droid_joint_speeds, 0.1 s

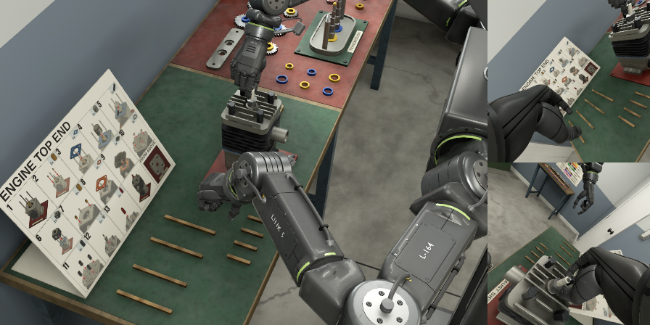R joints 101 35 -102 89 123 -54 -45, 533 -52 1065, 3 1 -100, 3 100 1, 10, tips 13 23 104, 13 56 106, 6 37 62, -8 34 55, -18 33 50. L joints 124 82 -120 128 75 -59 36, 453 287 1072, 0 0 -100, -96 26 0, 14, tips 13 -20 105, 13 -58 106, 5 -36 62, -8 -34 56, -18 -33 50. Torso joints 760. Base. Camera 150 930 1954, 26 -63 -73, -92 -38 1

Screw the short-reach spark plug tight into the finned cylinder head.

[-0.01, -0.06, 0.01, -0.11, 0.05, -0.17, -0.18, 0.88, 0.000, 0.000, 0.000, 0.000, 0.000, 0.000, 0.000, 0.000, 0.000, 0.000, 0.000, 0.000, 0.000, 0.000, 0.000, 0.00, 0.00, 0.00, 0.01, -0.01, -0.01, 0.01, 0.82, 0.000, 0.000, 0.000, 0.000, 0.000, 0.000, 0.000, 0.000, 0.000, 0.000, 0.000, 0.000, 0.000, 0.000, 0.000, 0.000, 0.000, 0.000, 0.00]
